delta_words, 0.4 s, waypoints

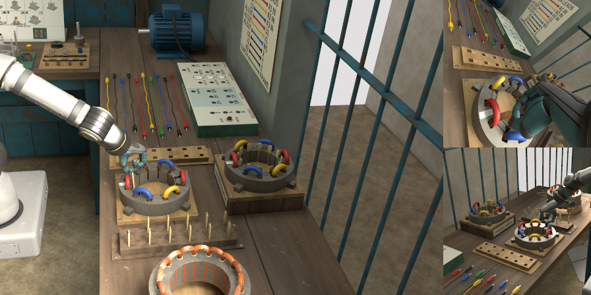R -174 737 1026, 0 100 0, 72 0 69, 0, tips 14 34 89, 16 43 91, 5 36 58. Base. Camera 1637, 4 53 85, 100 -7 0

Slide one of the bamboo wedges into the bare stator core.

R left 1 down 14 tipaway 0t504519487i505482484m500501499 B500500500
